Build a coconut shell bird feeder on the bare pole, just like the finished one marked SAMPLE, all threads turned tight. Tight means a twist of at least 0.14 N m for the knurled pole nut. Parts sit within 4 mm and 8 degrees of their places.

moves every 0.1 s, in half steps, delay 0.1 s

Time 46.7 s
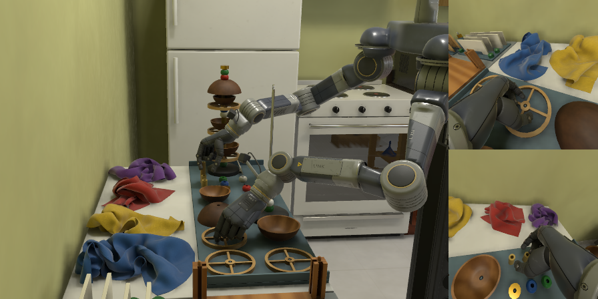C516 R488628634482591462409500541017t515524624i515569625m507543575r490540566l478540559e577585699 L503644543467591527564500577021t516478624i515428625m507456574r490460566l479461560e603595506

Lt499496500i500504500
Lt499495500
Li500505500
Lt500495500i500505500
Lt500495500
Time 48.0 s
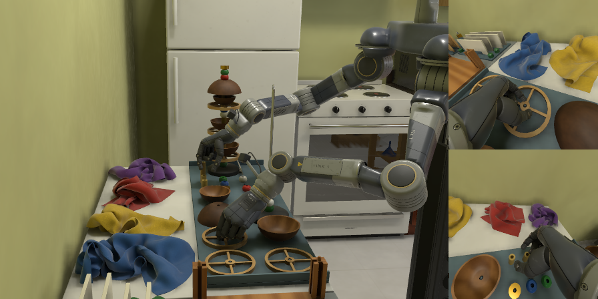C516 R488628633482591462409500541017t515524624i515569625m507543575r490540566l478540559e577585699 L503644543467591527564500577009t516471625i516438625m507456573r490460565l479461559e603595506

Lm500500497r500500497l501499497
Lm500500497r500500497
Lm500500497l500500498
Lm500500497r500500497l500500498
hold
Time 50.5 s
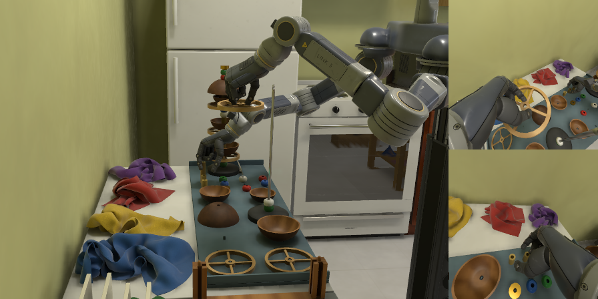C516 R488628633482591462409500541017t515524624i515569625m507543575r490540566l478540559e577585699 L512557559504591542600500491009t517470624i516438625m507455565r490458558l478459552e590553492

L534444532502538501500
L537450534500536500500
L539454535500536500500
L541460536500538500500
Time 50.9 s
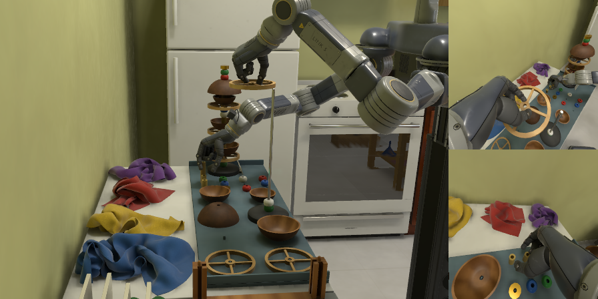C516 R488628633482591462409500541017t515524624i515569625m507543575r490540566l478540559e577585699 L520545566515591539593500464009t516471624i516438625m507455565r490458558l478459552e585548496

L541470536500536500500e478484521
L537484534500532500500e481490518
L529502524500524500500e488504512
L521520516501516498500e496516505
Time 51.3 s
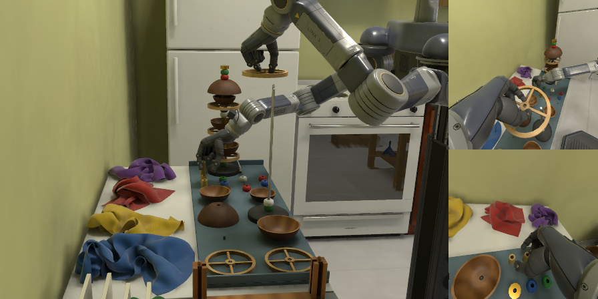C516 R488628633482591462409500541017t515524624i515569625m507543575r490540566l478540559e577584699 L528540573524591534581500442009t516471624i516438625m507455565r490458558l478459552e581544500

L512528507501508498500
L505526502
L503516499
hold
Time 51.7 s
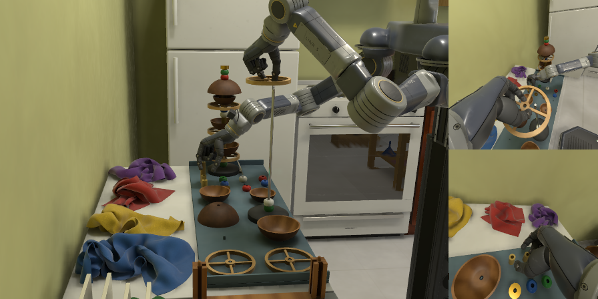C516 R488628633482591462409500541017t515524624i515569625m507543575r490540566l478540559e577585699 L530545574527591533578500437009t516471624i516438625m507455565r490458558l478459552e581548500

L502500501
hold
hold
hold
hold
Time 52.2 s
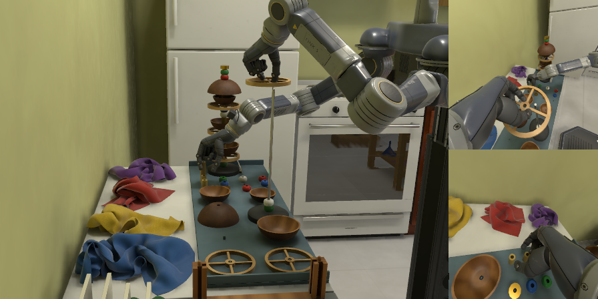C516 R488628633482591462409500541017t515524624i515569625m507543575r490540566l478540559e577585699 L530546574527591533578500437009t516471624i516438625m507455565r490458558l478459552e581549500

L510498507
L517498516
L521500522
L519502521
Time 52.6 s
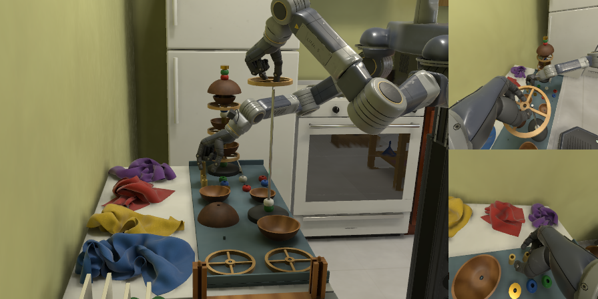C516 R488628633482591462409500541017t515524624i515569625m507543575r490540566l478540559e577585699 L532546576527591533578500437009t516471624i516438625m507455565r490458558l478459552e581549500

L515502515
L509502509
L505504504
L504508502
